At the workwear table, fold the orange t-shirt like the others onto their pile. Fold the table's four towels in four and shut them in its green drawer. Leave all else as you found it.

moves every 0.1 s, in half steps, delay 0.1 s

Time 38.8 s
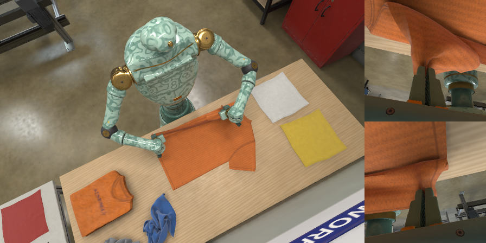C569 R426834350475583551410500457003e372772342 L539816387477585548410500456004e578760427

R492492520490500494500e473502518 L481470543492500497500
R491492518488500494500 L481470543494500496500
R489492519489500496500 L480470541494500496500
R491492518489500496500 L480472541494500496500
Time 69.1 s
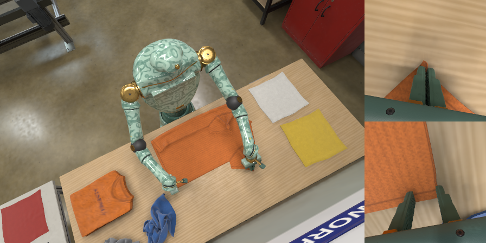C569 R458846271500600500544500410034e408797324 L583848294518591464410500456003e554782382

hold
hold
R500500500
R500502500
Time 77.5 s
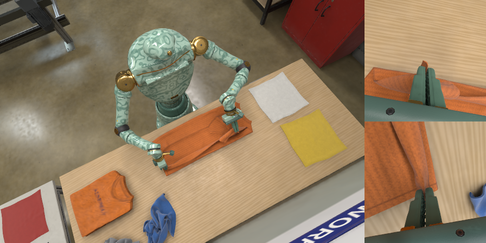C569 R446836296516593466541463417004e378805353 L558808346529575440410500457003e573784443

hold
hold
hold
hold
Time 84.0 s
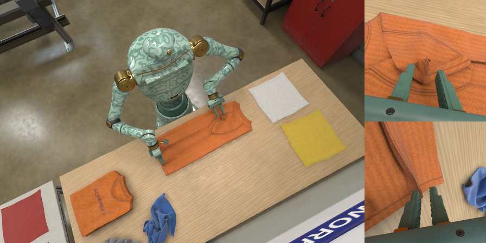C569 R441836305526580445535439428016e363808366 L540832382534565432410500456035e570794473

R506470490526502512495 L508446480532500516495
R509478482523500511500 L516466468531500514500
R513488472521500512497 L524488453528500511493
R517494465520500510500 L527498445526500512500
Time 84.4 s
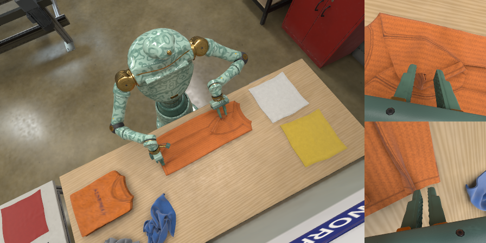C569 R443832301519590460539456419005e372805356 L543825375526582448410501456025e573790461

R517494465522500509495 L527498445526500512495
R515494466522500509500 L527496445526500512500
R514494469518500509500 L525496450521500512500
R511496481512500506500 L515498471512500507500
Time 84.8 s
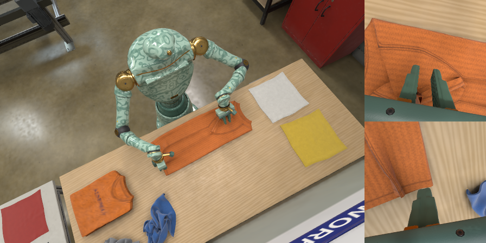C569 R446831294512596475542472414000e384800348 L549825363517592464410500456020e572788446

L505498491
R499496503
hold
L500500500500500500500
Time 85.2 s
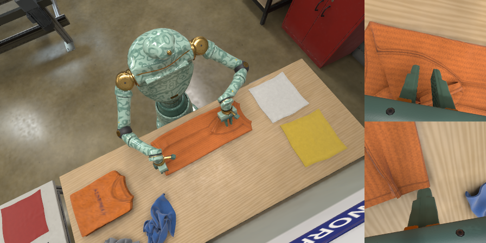C569 R447830293511597477542474413000e385799347 L550824362517593466410500456020e572788445

R500500500
R499510503 L498510501500500500505
R496528506 L492534502
R495542507e498522519 L488552503500500500510
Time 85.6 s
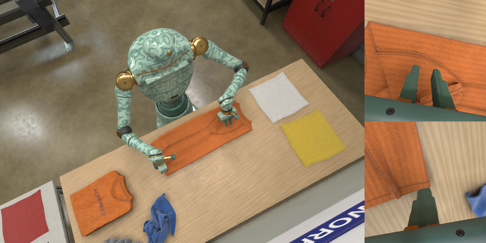C569 R447833294511597477542474413000e385800348 L549828362516593466410500456025e571790445

R496544506 L488556503
R494544514495500498500 L486552511
R488544526486500494500 L480546527
R485532529483500493500 L477532535
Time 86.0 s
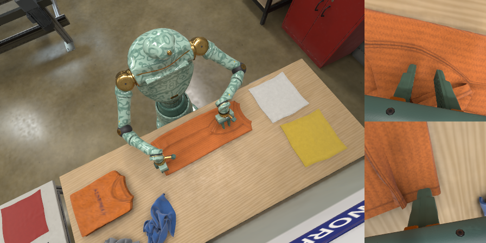C569 R445844297513595473541470414000e381806354 L546840365516593467410500456030e569795448

R486514531 L477516535
R487504528496500497500 L479506535
R488502526497500499500 L479502535
R487500524497500499500 L478502533
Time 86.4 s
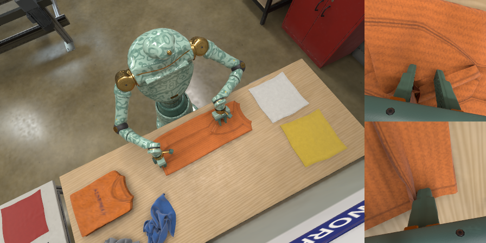C569 R442846303515593467541464416000e374808359 L541842372517593466410500456030e569796453

R488498526497500499500 L478502533
R488500526 L480502532
R487500524 L479502530503500501500
R489500523 L481502529
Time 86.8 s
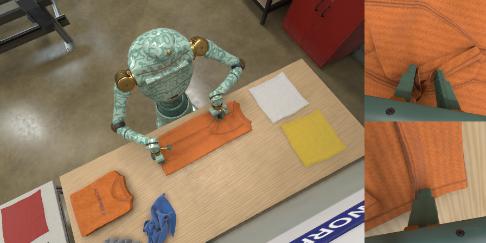C569 R440846308516593466541463417000e369808361 L537843379516593467410500456030e569797457

R489500523 L481502529503500501500
R489500523 L481502529
R489500523 L481502529503500501500
R487500524 L481502529
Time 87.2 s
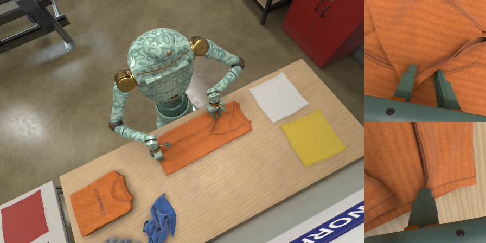C569 R437846313516593466540463416000e365808364 L533843385516593468410500456030e569797460

R487500524e484504517 L478502528503500501500
R491492522503500501500 L482494527506500504500
R493478519508500503500 L487482524515500508500
R494468516514500506500 L493472521520500510500
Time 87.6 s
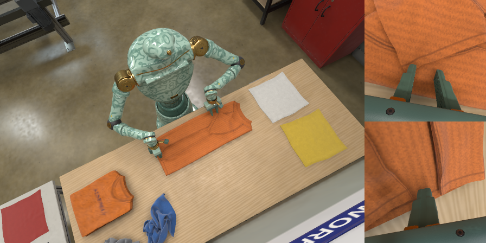C569 R435843318515594469541465416000e363808365 L529842391513595473410500456030e569796460

R494464516515500508500 L493470521520500510500
R502460514514504506510 L503466516520500508503
R515456513515512504500 L521460507516500506500
R527452509514516502513 L535456499512500506500
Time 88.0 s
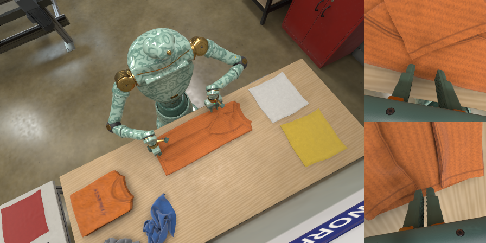C569 R436835321510597478539476411010e366803358 L530834394507599486410500457033e573790456

R530450508512516503500 L538454495512500506500
R529450508512516503510 L538454495512498506504
R528450507512518501500 L538454495512498506500
R528450507512518501510 L539454497512500506503
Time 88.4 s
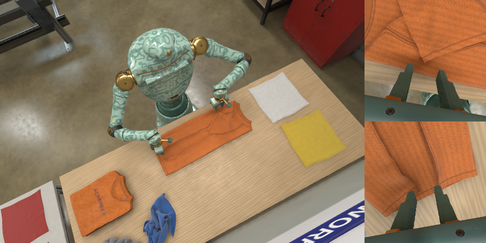C569 R442824322506599486527485405030e373794347 L538824393503600494410500456037e577781456

R529450508512516503500 L536452496512500506500
R523460507510512502500 L528462498508500503500
R510480502504506500500 L513484498
L503496501
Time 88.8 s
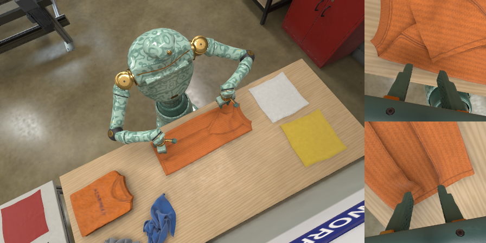C569 R447817323503600492519491402040e378786341 L544817393500600500410500456040e579775455

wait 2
R501500502
hold
R500500504
hold
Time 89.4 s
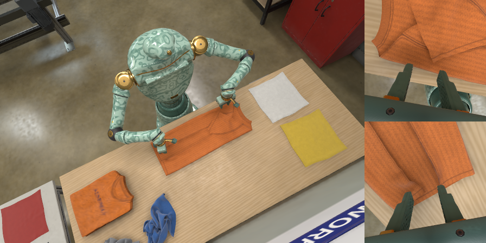C569 R447817324504600492519491402040e378786341 L544817393500600500410500456040e579775455

hold
hold
B500500503
B501501511
B504503522
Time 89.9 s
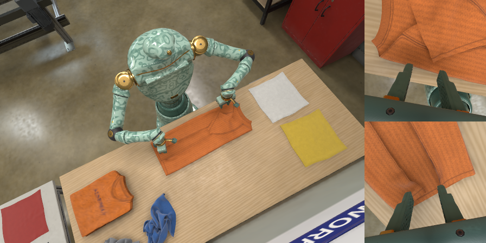C569 R448817324504600492519491402040e379786340 L544817393500600500410500456040e579775457

B506504533
B507505544
B509506554
B510508562
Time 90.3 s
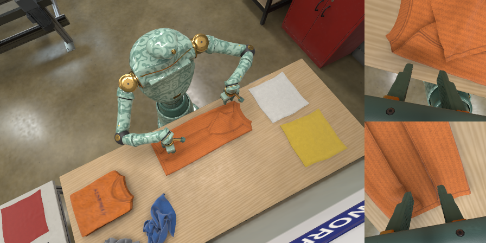C569 R465817324505600492530491405040e398786331 L553817404501600500416500446040e581775472

B511509568
B512509574
B512509576
B512510578
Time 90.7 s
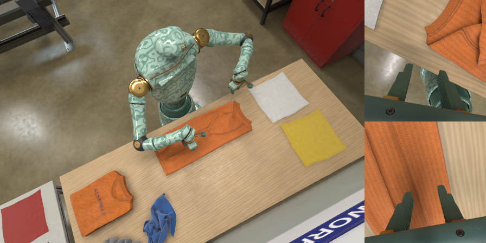C569 R497817329506600494550491414040e431786322 L567817426500600500429500429040e579775499

B513510578
R501498502 B513509575
B511509571
B510508565
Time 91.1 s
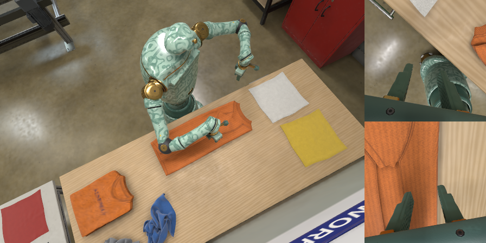C569 R530817342507600495568491427040e467786320 L576817452500600500447500415040e571775526

B510507557
B508506548
B506504538
B505503527
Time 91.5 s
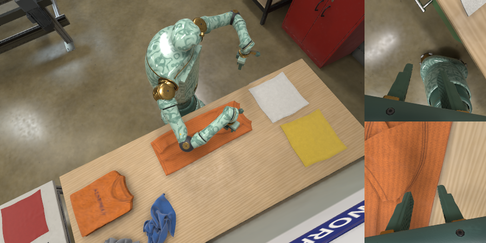C569 R552817356508600496579492439040e490786323 L578817472500600500462500408040e563775543

B503502515
hold
hold
hold
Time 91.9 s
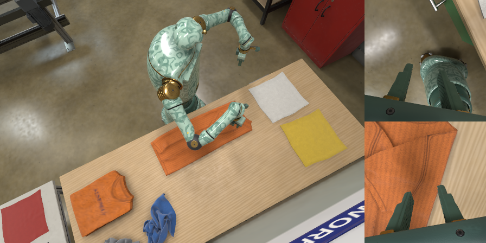C569 R556817360508600497581491442040e494786324 L578817476500600500465500406040e561775546

hold
hold
R511506499501488502500 L494504470500508500500
R521510499500476504503 L488510439500516500500
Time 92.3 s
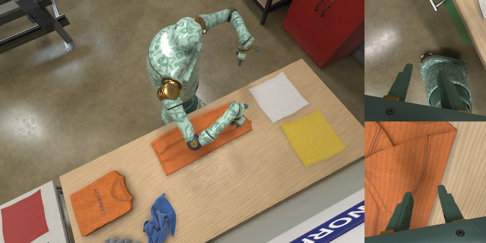C569 R556817360508600497582491443040e495786325 L578817476500600500465500406040e562776543

R528514498500472504500 L489514427500520500500
R529512499500472504500e520502515 L490512429500520500503
R527512500500472504500e520500515 L488512430500520500500
R527512500500470504500 L488512428499520498500
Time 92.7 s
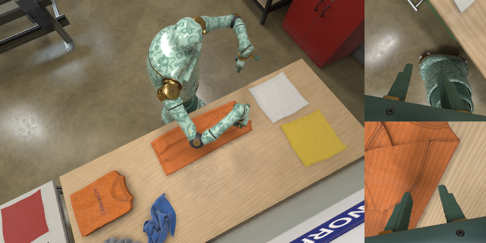C569 R562820359505600498592495461043e500787328 L576820460500600501451500413043e569780529

R526514499500470504500 L488514428497520499500e513526431
R526512499502472504503 L490512429498520501500e509526431
R527512500502472504500e523506520 L488512430500520500500e508522429
R527514500499472503500e523504520 L486514429499520498500e504520429
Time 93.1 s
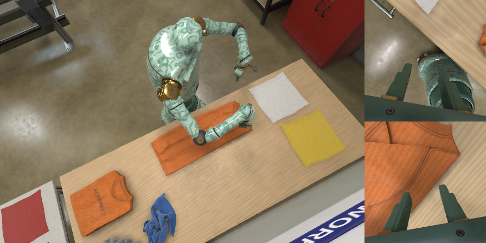C569 R568823359501600500599499483046e504789333 L574823444500600500438500421043e572785513

R527520500498470501500e519506520 L482520431497522499500e496526433
R523526502500466500500e514510520 L477526433498526501500e489530436
R522530505500466500500 L474530437500526500500e483532437
R522530505499466498500 L471532436499526498500e478534437
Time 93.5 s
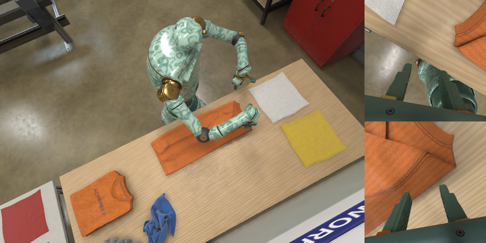C569 R574828359499600500600501507046e508792338 L569828429499600500425500434043e570790498

R522530505499466498500 L473530435499524498500e475532439
R522530505499466498500 L473530435498524501500e472532438
R522530505499466498500 L473530435497526499500e469530440
R520530504500468500500 L474530442499524498500e467526445
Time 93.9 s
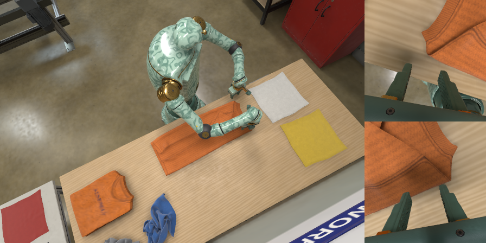C569 R579835360500600500595500532046e511796345 L564835415499600500414500448043e564797484

R512516503500480500500 L483518464499514498500
hold
hold
R500500500499500498500
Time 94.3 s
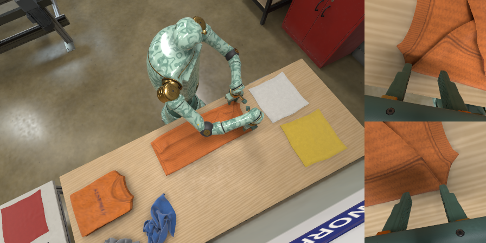C569 R581838361499600500590501544046e512796347 L561838409500600500410500456043e561799480

hold
hold
hold
R498498501
R498504501 L500504500
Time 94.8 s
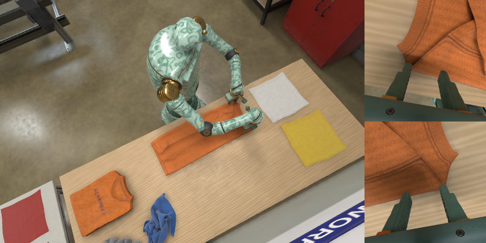C569 R582838361500600500590500544046e512796347 L561838409500600500410500456043e561799480

R498514501 L499514498
R498522501 L498522496
R498524501 L498524496500502500500
R498524501 L498524496
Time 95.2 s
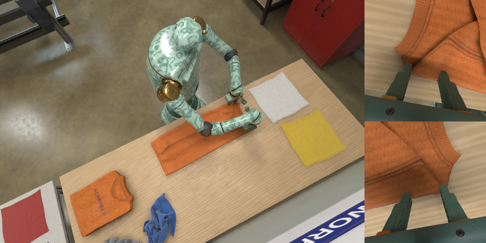C569 R581843360500600500590500544046e511798348 L561842408500600500410500457043e559801480

R497524504 L497524499
R497524504 L499524498
R498522501 L500524500
R500516500500500500497 L500516500
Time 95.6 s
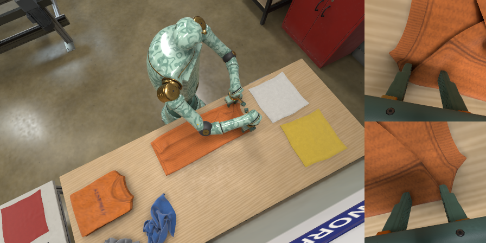C569 R581848361500600500590500544046e510800349 L561848408500600500410500457043e557804480

R500508500500500500496
L500506500500500500503
R500502500500500500503 L500506500500500500503
hold
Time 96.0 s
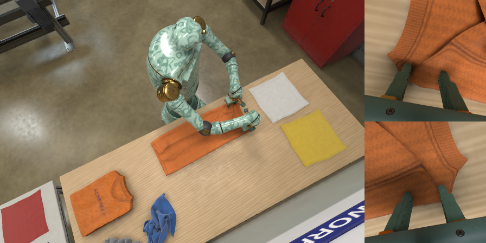C569 R581848361500600500590500544045e510800349 L561848408500600500410500457046e556804479

L499504503500498500497
hold
hold
R499504498500500500492 L501504502502500499495
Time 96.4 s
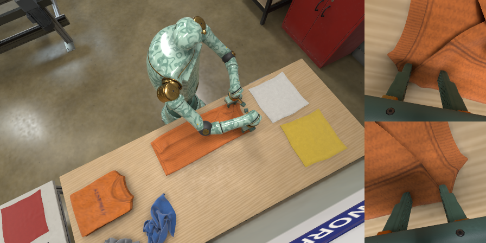C569 R581848361500600500590500544045e510800349 L560848408500600499410499456043e556804480

hold
hold
R498502501
R498502501500500500496 L501504502500500500494
hold
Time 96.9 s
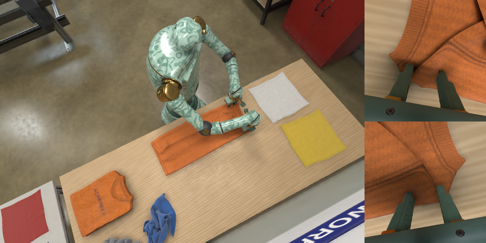C569 R581848361500600499590500544033e510800349 L560848408499600500410499456032e556804480

hold
R500502500502500499493 L503504501501500497494
hold
L502504504
